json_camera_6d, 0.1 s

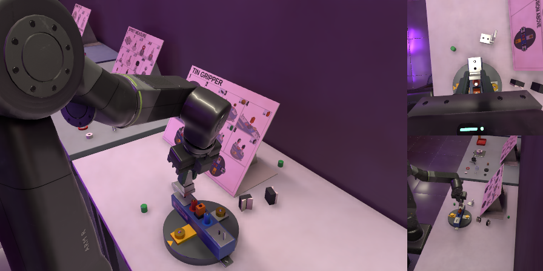R -40 101 739, -21 65 73, 81 -30 50, 23. Base. Camera 613, 0 -86 -51
{"arm": {"position": [-0.040, 0.101, 0.739], "rotation": [-0.545, -0.700, 0.462, 0.811, -0.301, 0.501], "gripper": 0.023}, "base": [0.000, 0.000, 0.000]}

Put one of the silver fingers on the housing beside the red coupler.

{"arm": {"position": [-0.041, 0.111, 0.745], "rotation": [-0.545, -0.700, 0.462, 0.812, -0.301, 0.500], "gripper": 0.000}, "base": [0.000, 0.000, 0.000]}
